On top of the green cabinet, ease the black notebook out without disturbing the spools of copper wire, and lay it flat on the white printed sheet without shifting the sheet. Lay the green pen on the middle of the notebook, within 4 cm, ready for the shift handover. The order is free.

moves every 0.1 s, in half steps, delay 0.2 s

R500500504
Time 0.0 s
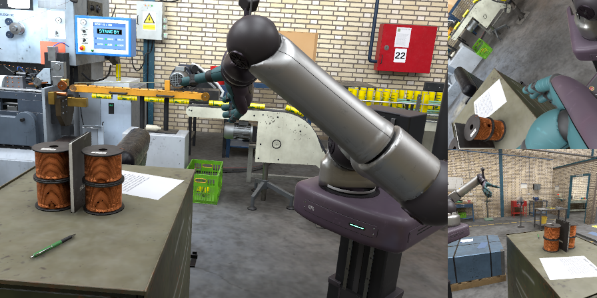C514 R493519463428534560569539561096t515488623i521606624m504606625r487607622l472604602e581544406

hold
Ri501500500r500489501l500498501
Ri502500500m501500500r500458494l502476507
Ri502500500m502500500r502437467l506446496
Rm502500500r503450448l507439468
Rl505462455
Rl501489465
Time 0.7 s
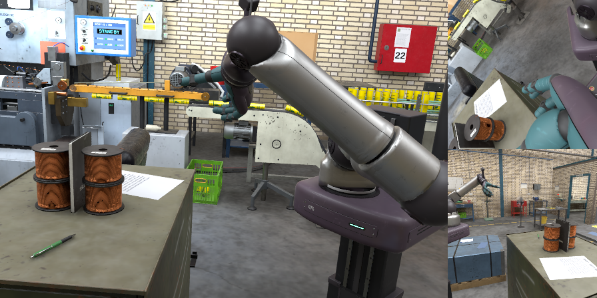C514 R493519463428534560569538561096t515488623i523605624m505606625r488562613l474576609e581544406

Rl500500486
Rt500501500i500499500m500499500r500501495l500501494
R492502511503500494500t500512501i500485501m500488500
R480506522509498484500
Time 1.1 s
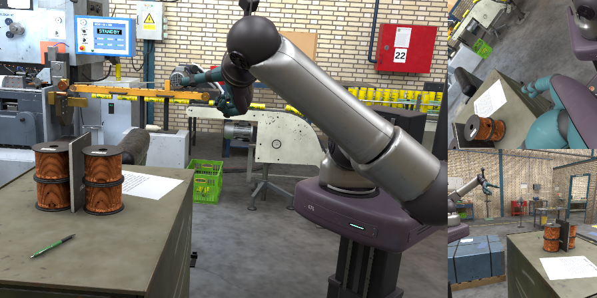C514 R493519463428534560569538561096t515488623i523606624m506606625r490540571l478538563e581544406

R466510534517496473500t500514501i501487500m500488500r500500499
R456514544522496465500t500512500i501489500m500488500
R449516550527494461500t500513500i500488500m500488500
R449520552527494458500t500513500i500488500m500488500
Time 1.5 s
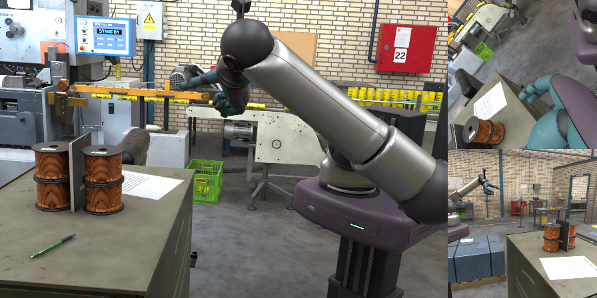C514 R491520465430536561571532563076t515500624i523590625m506594625r490541566l478539560e579544405

R447520553528492455500t500512500i500488500m500488500
R447520553528492455500t500510500i500495500m500488500
R445520554526490455500t500503500i500495500m500495500
R445520554526490455500t500502500m500496500
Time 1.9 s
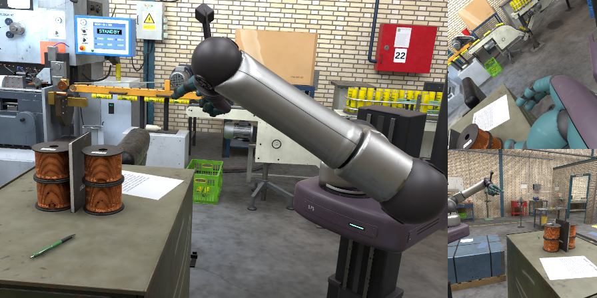C514 R483523472436542565573507568046t515516625i524575625m506579625r490540566l478539560e572544406

R445520554523488454500t500499500i500499500m500499500
R445520554523488454500t500509498i499496499m500494498r500500499l500500498
R445520554521486455500t500501500i500499500m500499500r500499500l500500499
R445520554520486453500t500508499i500496499m500496499r500500499
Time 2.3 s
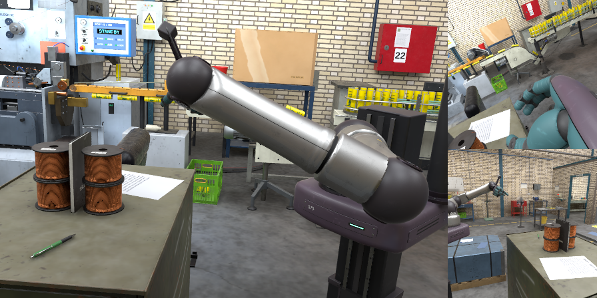C514 R475526480444547568568480571035t515520625i524571625m506572625r490540566l478539560e566544406

R445520554518484454500t500498501i500502501m500502501r500500501
R445522554517484452500
R445520554517482452500
R446520556516482453500t500499500
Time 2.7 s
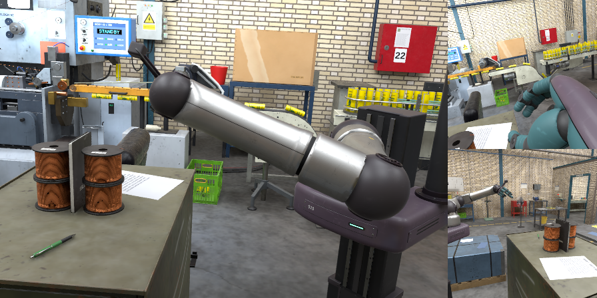C514 R467530487451553570555457571027t515526624i524568625m506568625r490540566l478539559e559544407

R448520555516482453500
R446520556514480454500
R445522554511480453500
R445522554511478453500
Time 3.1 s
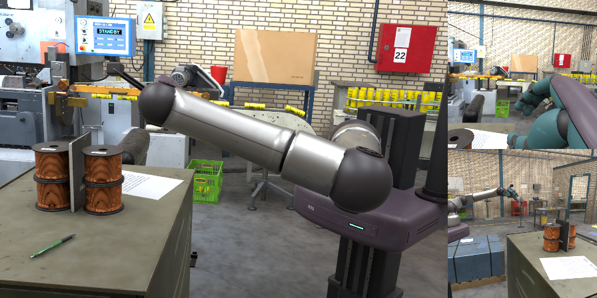C514 R459533495459558570535439571032t515523624i523571626m506570625r490540567l478539559e553541409

R445520554509478452500
R447520553509476452500
R446520556507476453500
R445520554507474453500
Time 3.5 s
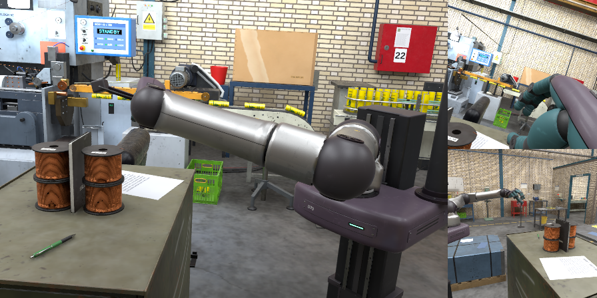C514 R450536503467563570510428569032t515523624i523571626m506570625r490540567l478539559e547537412

R445520554505474454500
R445520554505472454500
R448520555503472455500
R448520555501472456500
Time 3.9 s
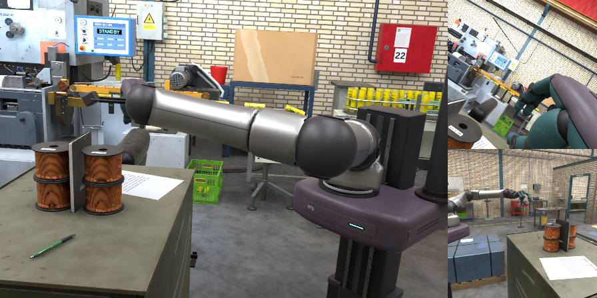C514 R442540511474568569483427566032t515523624i523571626m506570625r490540567l478539559e540530416

R448520555500470457500
R445520554500470457500
R445520554498468458500
R446522556498468458500
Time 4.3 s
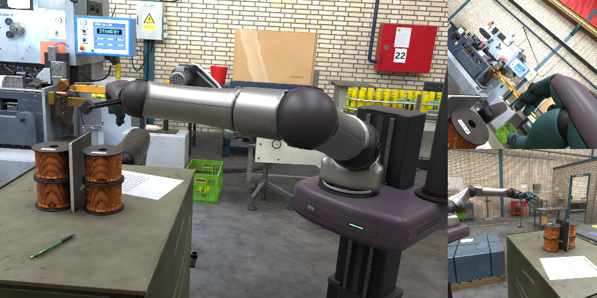C514 R434543519482572567457433561032t515523624i523571626m506570625r490540567l478539559e533520423

R446520556496468459500
R448520555494466460500
R447518553494466460500r500500499
R447518553493464461500
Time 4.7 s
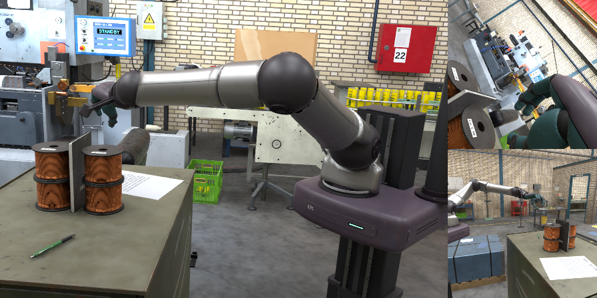C514 R426547527488576563434446552032t515523624i523571626m506570625r490540567l478539559e526508435

R447518553494464463500
R447518553492464464500
R447516553490462464500
R448516555488462465500
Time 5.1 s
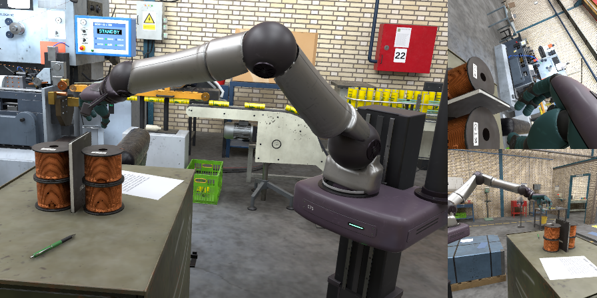C514 R417551535494580559415465540032t515524624i523571626m506570625r490540566l478539559e520496453

R448514555487462466500
R450514554487462468500
R455512547489464472500
R464510539490470478500
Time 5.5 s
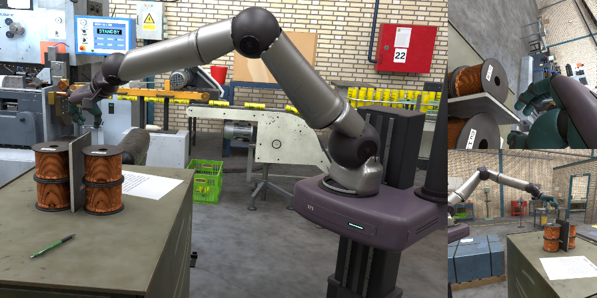C514 R409554543500584555404484524032t515524624i523571626m506570625r490540566l478539559e515489477

R477506528492478486500
hold
hold
R501498502499498498500
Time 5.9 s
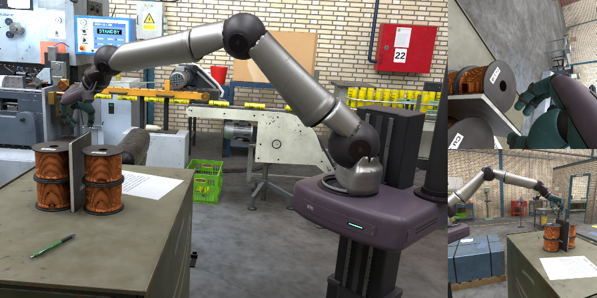C514 R402557549503586551400498508032t515524624i523571626m506570625r490540566l478539559e511492495

hold
hold
hold
R503502501t500501500i500498500m500499500
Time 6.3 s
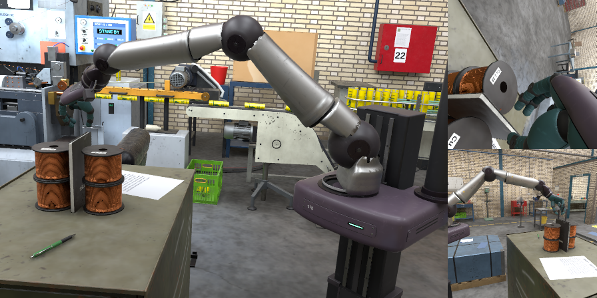C514 R401557550503587550400500505032t515524624i523571626m506570625r490540566l478539559e510493498

R500520509t500503499i500497499m500498499
R494542519t501509499i500494499m500496499r500500498l501501499
R490562528t500502500i500498500m500499500r499500500l501500500
R490570532t500505499i500497499m500498499r500500499l500500499
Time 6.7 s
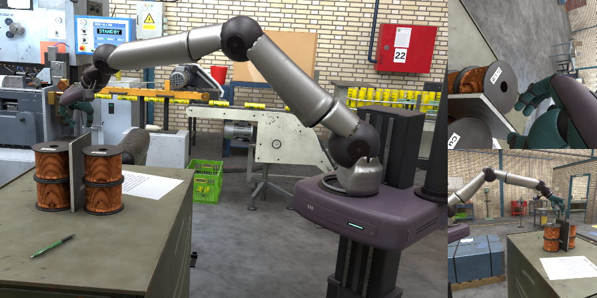C514 R401557551503587550400500505029t515525624i523569626m506570625r490540566l478539559e510493498

R494564531t499496501i500502500m500501501r500500501l500500501
R499552528
R503534519
hold
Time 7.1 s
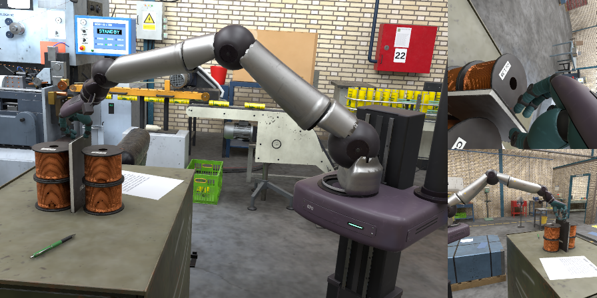C514 R399567555503587550400501505022t515529624i523565625m506567624r490540565l479539558e506499501

hold
Rt500506500i500496501m500494500
hold
Rt500506500i501495500m500494500
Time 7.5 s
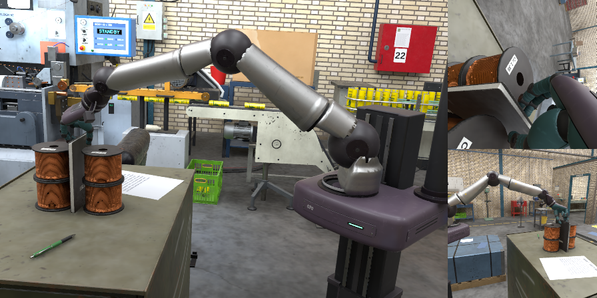C514 R399572557503587550400500505027t515526625i523567625m506569626r490540566l479539559e505500502

Rt500505500i501492500m500494500
Rt500505500i500493500m500494500
Rt500505500i500493500m500494500
Rt500502499i500497499m500499499
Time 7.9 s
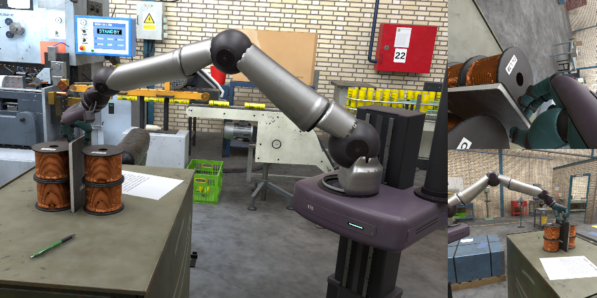C514 R399572557503587550400500505014t515532625i524562626m506561626r490540566l479539559e505501502

Rt501510497i499494498m500496498r500500499l500500499
Rt502519493i498491496m500493496r500500497l500500497
R503496501t503523491i497489496m500490495l501500497
Rr500500497
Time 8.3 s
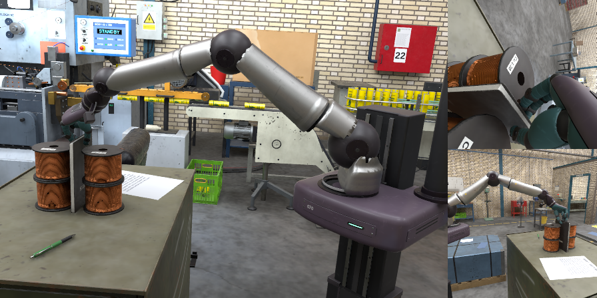C514 R399572557503587550400500505009t515534625i524558626m506558626r490540565l479539559e505501502

Ri498488496m499489495r500500497l501501498
Rt502521492l501501498
Rr500500497l500500498
Ri497488495l500500498
Rr500501497l500500498
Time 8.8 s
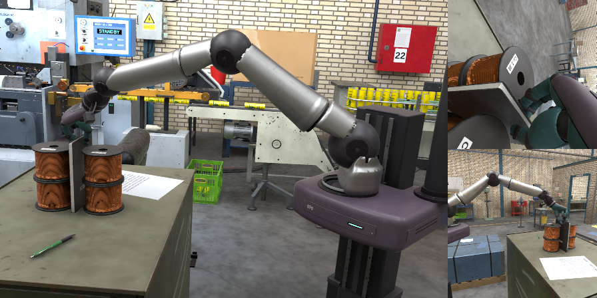C514 R399572558503587550400500505007t515535624i524558626m507558625r490540561l479540555e505501502

hold
Rl500501498
Rr499501498
R506494499
R506492499
Rr500502499l500501500
R506492499
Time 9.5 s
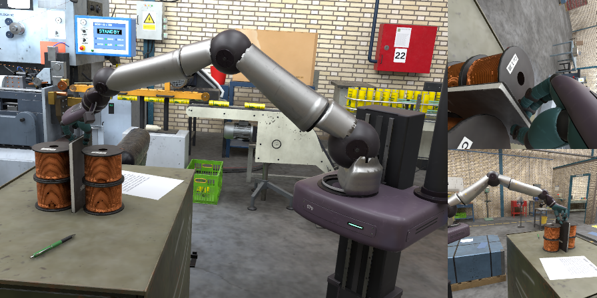C514 R399572557503587550400500505007t515535624i524558626m507558625r490542556l478541551e505501502

hold
hold
hold
R503480505
